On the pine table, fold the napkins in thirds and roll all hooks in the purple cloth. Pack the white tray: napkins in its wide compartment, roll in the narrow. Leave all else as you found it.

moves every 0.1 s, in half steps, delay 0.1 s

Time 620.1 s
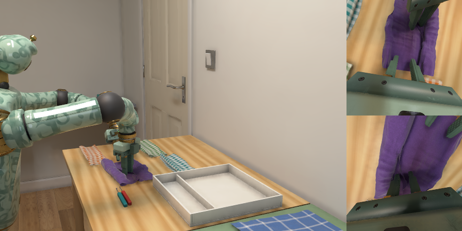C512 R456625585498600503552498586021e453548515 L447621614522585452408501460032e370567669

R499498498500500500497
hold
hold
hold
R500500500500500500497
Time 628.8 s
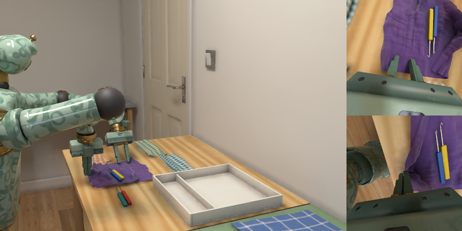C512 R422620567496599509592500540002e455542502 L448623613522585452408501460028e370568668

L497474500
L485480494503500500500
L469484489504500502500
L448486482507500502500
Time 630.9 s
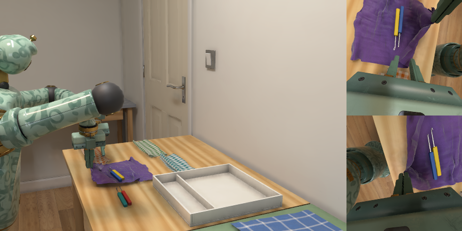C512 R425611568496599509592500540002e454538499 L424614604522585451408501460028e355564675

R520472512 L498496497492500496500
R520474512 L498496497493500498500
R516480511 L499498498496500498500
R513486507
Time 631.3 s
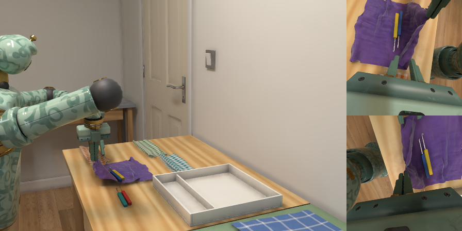C512 R429606571496599509592500540002e454536499 L424614603523582447408500460028e353565676

L499498498499500498500
hold
hold
hold
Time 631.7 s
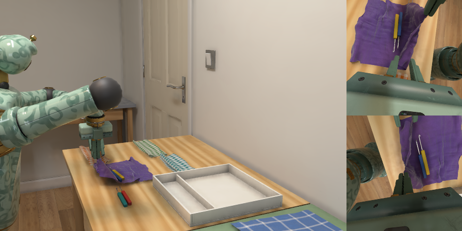C512 R430605571496599509592500540002e453535499 L424614603524581447408501460028e353566676

hold
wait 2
L502500499502502499500
L506504501505506496500
L508506501506510495500
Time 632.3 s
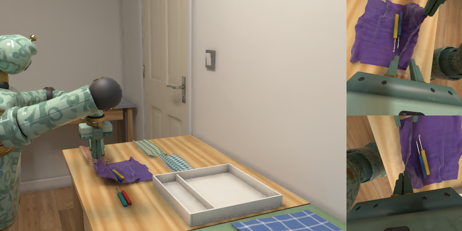C512 R430605571496599509592500540002e453535499 L424614603524581447408502461028e354566675

L510506500505512494500
L509506498505512494500
L506508498505508496500
L505508496505506496500
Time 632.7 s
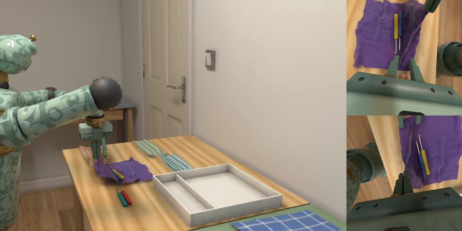C512 R430605571496599509592500540002e453535499 L426615603523583448405507469028e356566675

L505508496503504498500
L502508496
L502510496
L501510494
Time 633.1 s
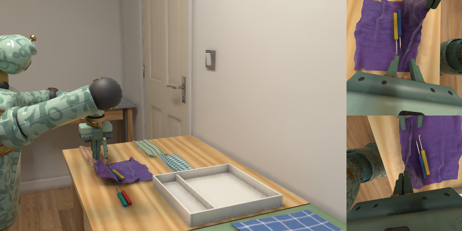C512 R430605571496599509592500540002e453535499 L427617603523583449405509471028e358567674

L501508494
L501508494
L502510496
L502510496
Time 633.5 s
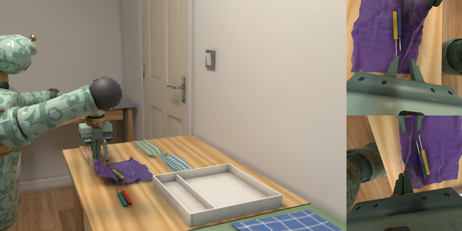C512 R430605571496599509592500540002e453535499 L428620602523583449405508471028e359568674

L501510494e506498498
L501508494
hold
hold
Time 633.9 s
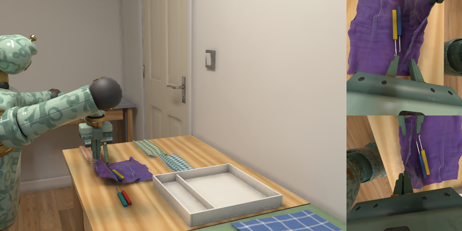C512 R430605571496599509592500540002e453535499 L428622601523583449405508471028e360568673

hold
L498498501500502500497
hold
L500498500500500500497
L499500498500500500496
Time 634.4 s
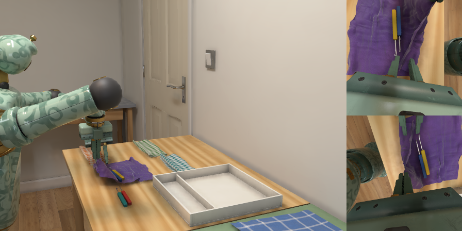C512 R430605571496599509592500540002e453535499 L428622601522583449404508472024e360568673

hold
L499498498500500500497
hold
L500498500500500500497
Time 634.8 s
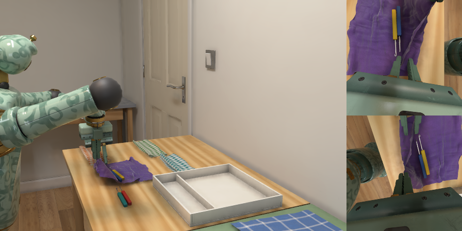C512 R430605571496599509592500540002e453535499 L428622601522583449404508472018e360568673

hold
hold
L499500498500500500497
hold
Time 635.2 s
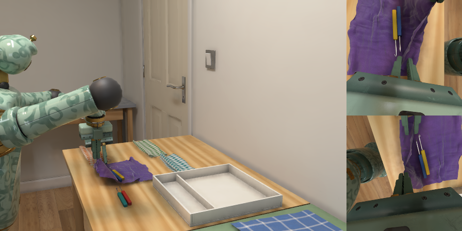C512 R430605571496599509592500540002e453535499 L428622601522583449404508472012e360568673

L499498498500500500497
hold
L500498500500500497497
hold
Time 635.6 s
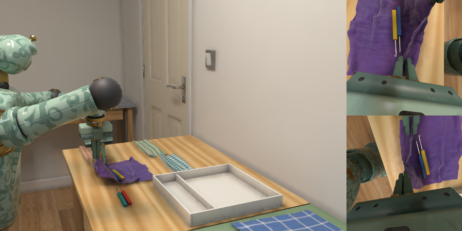C512 R430605571496599509592500540002e453535499 L428622601522583449404508472002e360568673

L497500500500500500505
L497500500500500500497
L500500500500500500497
L500498500
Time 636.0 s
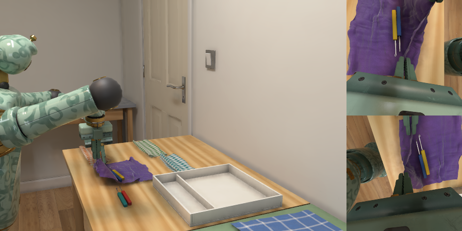C512 R430605571496599509592500540002e453535499 L428622601523583449404509472001e360568673

hold
hold
L500500500500500500507
hold
hold
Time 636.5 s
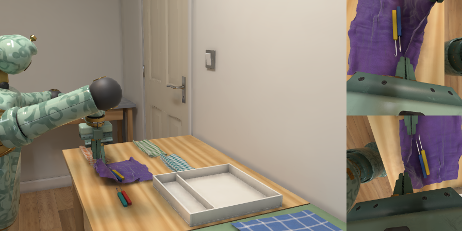C512 R430605571496599509592500540002e453535499 L428622601523583449404509472002e360568673

L497498500
hold
hold
R498502497 L494486499500498500500
R495504494 L487474500500496503500
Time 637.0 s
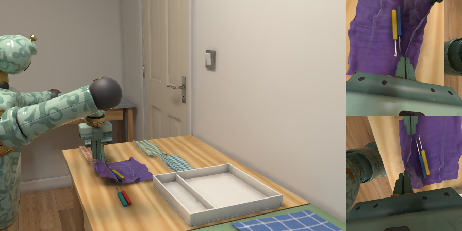C512 R430605571496599509592500540002e453535499 L428622601523583449404509472002e359567674

R494504492 L483472498500496503500
R494506492 L480478498500496503500
R494510492 L479484496500496503500
R493512491503500500500 L479488496501496504500
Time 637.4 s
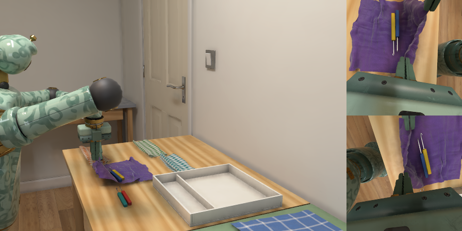C512 R429607570496599509592500540002e454536498 L424616601523583450405507469002e356565675

R489514489504500502500 L476490496502494506500
R489514489505502504500 L475492494505494506500
R488516491507500502500 L474494492506494505500
R488516491507500502500e503508488 L474498492505496506500
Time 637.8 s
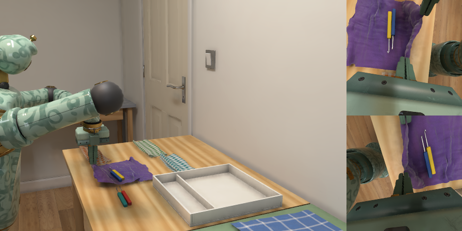C512 R427610568495599513592500540002e455539495 L420615600522585453406504465002e355563675

R488518491504500502500 L475502491505496506500
R487520493504500502500 L477504493505496506500
R487522493505500504500 L477510493506496505500
R487522493505500504500 L478514492505498504500
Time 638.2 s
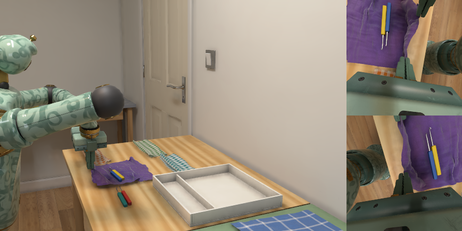C512 R424614566493598516592500540002e456542494 L415615598519588457408502462002e355563675

R488522494504500502500 L480516490502498503500
R488522494503500500500 L481516492
R489522496503500500500 L484518495
R489522496 L485518494
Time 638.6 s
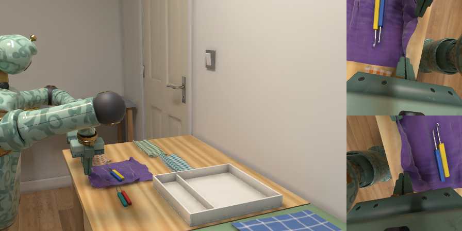C512 R422619565492598519592500540002e457545493 L411619597518589458408501461002e355564675

R492518496 L489516496
R495514496 L492512496
R496508498
hold
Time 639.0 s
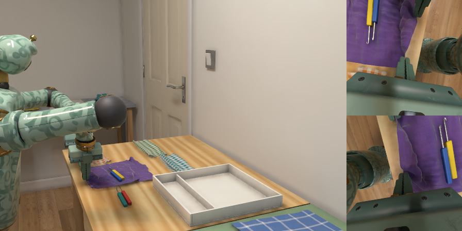C512 R421623564492598519592500540002e457547494 L409622596518589458408501461002e355566675

hold
hold
R499502498
R496506498
R493508498
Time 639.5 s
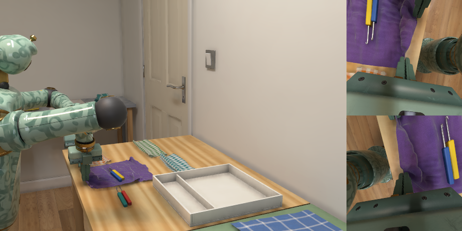C512 R420624564492598519592500540002e457548494 L409622596518589458408501461002e355566675

R493508498500500500516
R496504498 L497500500
hold
hold
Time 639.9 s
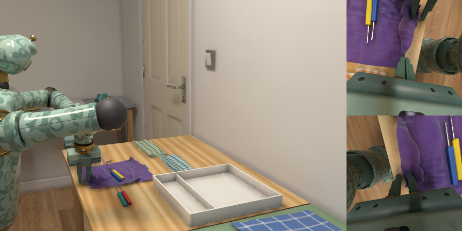C512 R420625564492598519592500540018e457548494 L408623596518589458408501461002e354566675

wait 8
R499484498497500500500
R499470498495500496500
R500470500495500496500
R498480501
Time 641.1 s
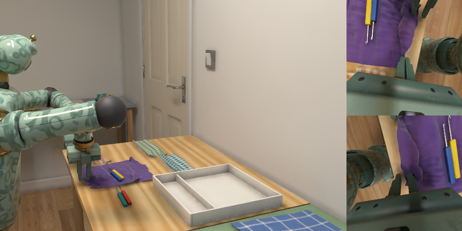C512 R419621564493598517592499540018e457545495 L408623596518589458408501461002e354566675

R500490500
hold
hold
R509490505497500500503
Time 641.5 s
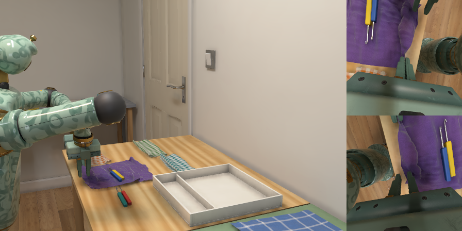C512 R420619564493598516592500540018e456544495 L408623596518589458408501461002e354566675

R520480510495498496506
R525478513495498496500
R527482515495498496500
R529488515495496496500
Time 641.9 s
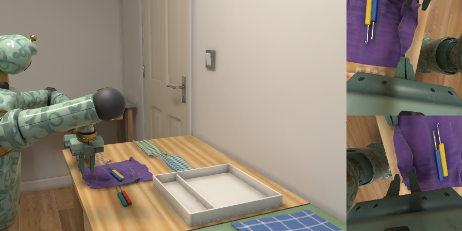C512 R424616566495599513591500541024e456541497 L408623596518589458408501461002e354566675

R532492516493496498504
R537498519492494496500
R543504523494494495500
R548508526494492495500
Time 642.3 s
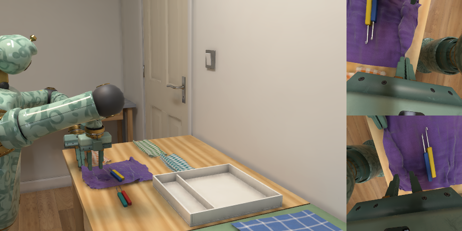C512 R431615570496600508590500544028e455540501 L408623596518589458408501461002e354566675

R550512529492492496504
R550512529494490495500
R547512524494492495500
R535508519495494496500
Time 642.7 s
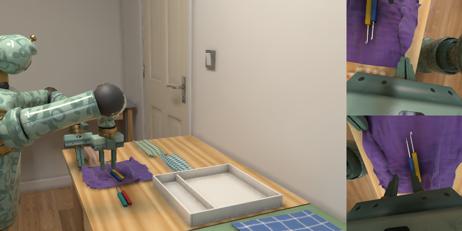C512 R442617576499600502587500550032e454541508 L408623596518589458408501461002e354566675

R523506513498496497500
R511504504499498498500
R503500500
hold
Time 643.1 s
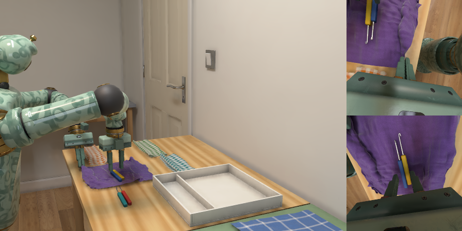C512 R447619578500600500585500552032e453542510 L408623596518589458408501461002e354566675

hold
hold
R500502500
R500506500
R497510500
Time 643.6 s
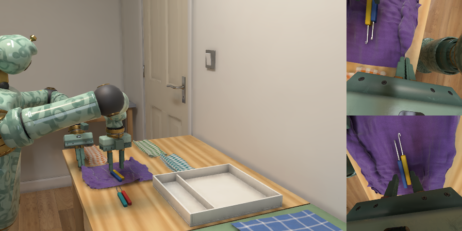C512 R447619578500600500585500552032e453542510 L408623596518589458408501461002e354566675

R497510500
R500510500
R500510500
R500512500
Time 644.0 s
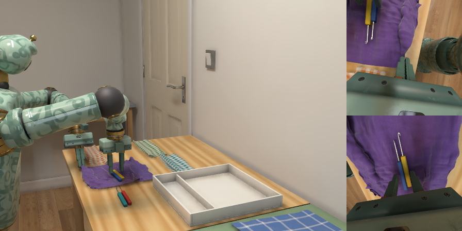C512 R447622578500600500585500552032e453543511 L408623596518589458408501461002e354566675

R499512498
R499510498
R500510500
R500510500
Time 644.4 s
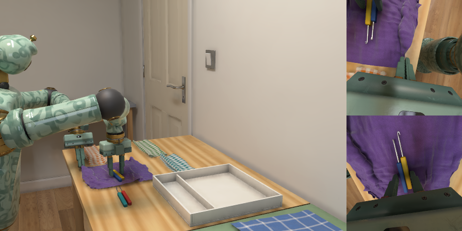C512 R447624578500600500585500552032e454545511 L408623596518589458408501461002e354566675

hold
hold
hold
R499500498500500500497
hold
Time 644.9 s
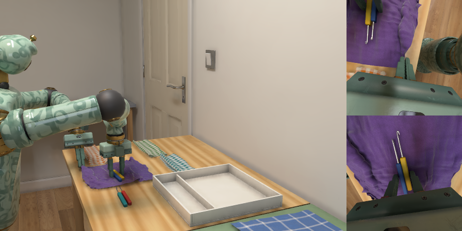C512 R447625578500600500585500552032e454546511 L408623596518589458408501461002e354566675

R500500500500500500497
hold
R499498498500500500497
R499498498
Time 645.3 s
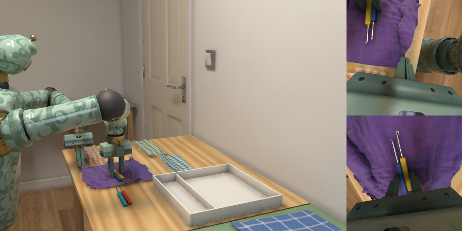C512 R447625578500600500585500552025e454546511 L408623596518589458408501461002e354566675

R500498500500500500497
hold
hold
hold
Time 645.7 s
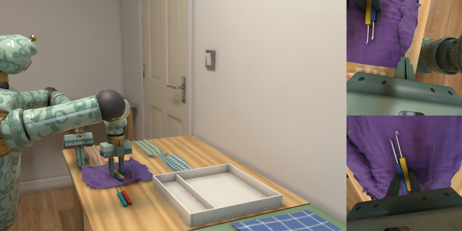C512 R447625578500600500585500552024e454546512 L408623596518589458408501461002e354566675

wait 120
R497496500
R499494498
R499494498
R500494500
R496496501500502500500
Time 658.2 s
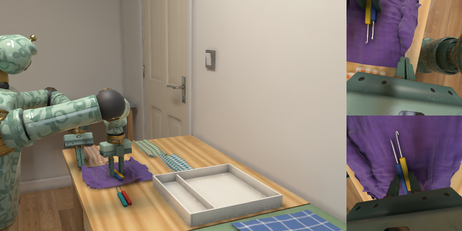C512 R447624578500600500585500552024e454545511 L408623596518589458408501461002e354566675

R492498499500506500500
R487498500502510499500
R484498499502512499500
R482498499500514500500
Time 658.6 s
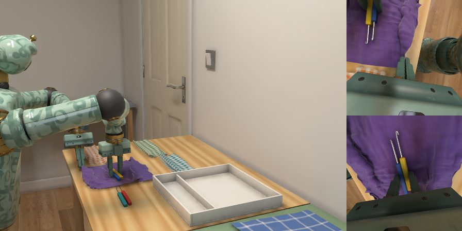C512 R445624578500600501588500547024e454545511 L408623596518589458408501461002e354566675

R482498499500514500500
R484498499500512500500
R488500501500508500500
hold
